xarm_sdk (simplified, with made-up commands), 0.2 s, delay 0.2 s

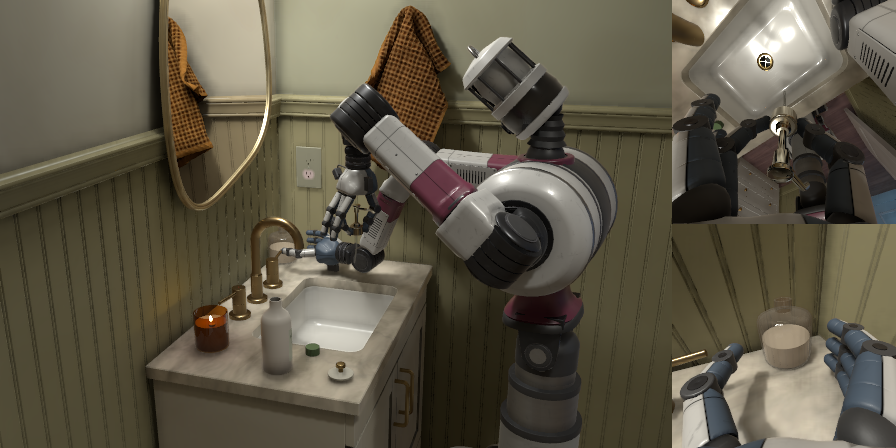R 800 -270 203, 99 -9 -7, -9 -100 0, 98, tips 0 -58 145, 23 57 147, 0 57 147, -23 57 147. L 512 -85 355, 0 0 -100, -50 -87 0, 24, tips 0 21 144, 23 -78 145, 0 -21 146, -23 -78 145. Camera -231 1289 851, 48 -82 -30, -86 -50 0
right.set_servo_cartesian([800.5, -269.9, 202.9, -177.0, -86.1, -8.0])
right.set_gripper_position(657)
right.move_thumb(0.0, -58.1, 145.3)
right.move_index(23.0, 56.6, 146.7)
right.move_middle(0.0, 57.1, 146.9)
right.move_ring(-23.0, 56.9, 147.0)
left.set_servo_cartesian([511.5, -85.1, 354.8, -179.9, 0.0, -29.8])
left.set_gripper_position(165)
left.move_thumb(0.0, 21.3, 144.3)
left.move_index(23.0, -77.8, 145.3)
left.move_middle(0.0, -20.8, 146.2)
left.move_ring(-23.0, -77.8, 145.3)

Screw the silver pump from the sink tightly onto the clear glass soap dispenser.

right.set_servo_cartesian([836.5, -275.0, 195.4, -177.7, -86.1, -7.4])
right.set_gripper_position(564)
right.move_thumb(0.0, -54.2, 145.6)
right.move_index(23.0, 54.0, 147.0)
right.move_middle(0.0, 54.0, 147.1)
right.move_ring(-23.0, 54.4, 147.3)
left.set_servo_cartesian([511.6, -85.2, 354.9, -179.9, 0.0, -29.8])
left.set_gripper_position(65)
left.move_thumb(0.0, 8.1, 139.2)
left.move_index(23.0, -77.7, 145.4)
left.move_middle(0.0, 2.5, 136.9)
left.move_ring(-23.0, -77.7, 145.4)
